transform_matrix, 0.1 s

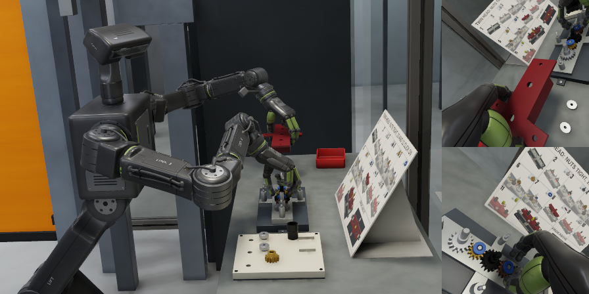R 486 -32 78, 0 0 -100, 100 1 0, 34, tips 15 23 124, 24 72 125, 7 71 126, -10 41 66, -22 39 60. L 487 317 132, -1 0 -100, -84 54 1, 62, tips 15 -10 124, 23 -92 125, 7 -83 125, -10 -43 56, -22 -42 51. Base. Camera 525 -1689 703, -12 95 -28, 99 10 -7
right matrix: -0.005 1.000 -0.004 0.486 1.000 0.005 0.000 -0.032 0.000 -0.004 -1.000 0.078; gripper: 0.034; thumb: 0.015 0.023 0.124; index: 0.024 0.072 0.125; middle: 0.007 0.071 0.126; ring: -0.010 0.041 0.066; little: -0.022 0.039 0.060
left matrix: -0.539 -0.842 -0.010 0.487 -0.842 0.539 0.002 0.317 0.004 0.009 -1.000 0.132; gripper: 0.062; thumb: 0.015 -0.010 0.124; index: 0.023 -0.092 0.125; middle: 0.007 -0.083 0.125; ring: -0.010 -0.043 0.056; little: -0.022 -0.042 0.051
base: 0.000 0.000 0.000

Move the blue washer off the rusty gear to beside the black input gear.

right matrix: -0.005 1.000 -0.003 0.486 1.000 0.005 0.001 -0.032 0.001 -0.003 -1.000 0.070; gripper: 0.033; thumb: 0.015 0.022 0.125; little: -0.022 0.040 0.059
left matrix: -0.539 -0.842 -0.009 0.487 -0.843 0.539 0.002 0.317 0.003 0.009 -1.000 0.134; gripper: 0.047; thumb: 0.016 -0.047 0.116; index: 0.023 -0.073 0.125; middle: 0.005 -0.066 0.121; ring: -0.010 -0.043 0.055; little: -0.021 -0.041 0.051
